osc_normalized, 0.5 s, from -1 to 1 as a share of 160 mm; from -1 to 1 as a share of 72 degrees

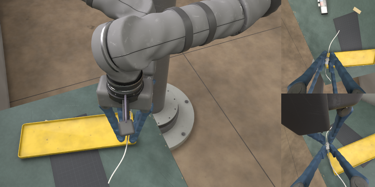R 640 87 949, 69 12 -72, 18 -98 0, 10. L 677 94 961, 7 1 -100, 17 -99 0, 9. Camera 964 209 1505, -59 -17 -79, -28 96 0

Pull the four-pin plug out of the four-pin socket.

[-0.139, -0.026, 0.013, 0.000, 0.000, 0.000, 1.00, 0.000, 0.000, 0.000, 0.000, 0.000, 0.000, 1.00]
